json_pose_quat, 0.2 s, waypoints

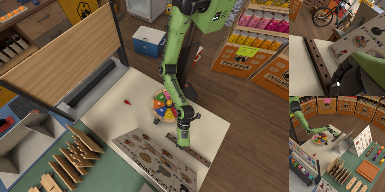R 582 -337 37, 6 -12 -99, 95 -31 9, 6, tips 16 34 124, 23 55 125, 7 56 126, -10 41 65. Base. Camera 630 -526 849, -46 9 -89, 31 95 -6
{"arm": {"position": [0.582, -0.337, 0.037], "rotation": [0.064, 0.810, 0.583, -0.010], "gripper": 0.006, "thumb": [0.016, 0.034, 0.124], "index": [0.023, 0.055, 0.125], "middle": [0.007, 0.056, 0.126], "ring": [-0.010, 0.041, 0.065]}, "base": [0.000, 0.000, 0.000]}

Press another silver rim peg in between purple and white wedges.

{"arm": {"position": [0.581, -0.337, 0.047], "gripper": 0.000, "thumb": [0.016, 0.041, 0.123], "index": [0.023, 0.051, 0.124], "middle": [0.006, 0.052, 0.124], "ring": [-0.010, 0.041, 0.062]}}
